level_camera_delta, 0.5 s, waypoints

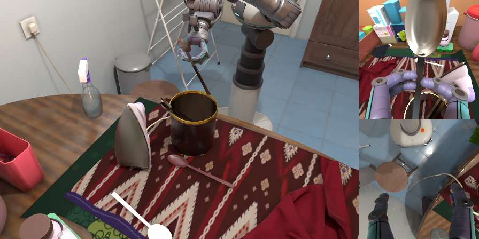R 52 543 1052, 0 100 0, 30 0 -96, 83, tips 0 -50 96, 8 49 97, -8 49 97. L 26 397 625, -28 51 -81, -89 18 42, 4, tips 0 8 82, 8 -7 84, -8 -8 84. Camera 1456, 0 69 72, 100 0 0

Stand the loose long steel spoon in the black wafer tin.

R500500500 L500612499489503505496t500492495i500508496m500508495
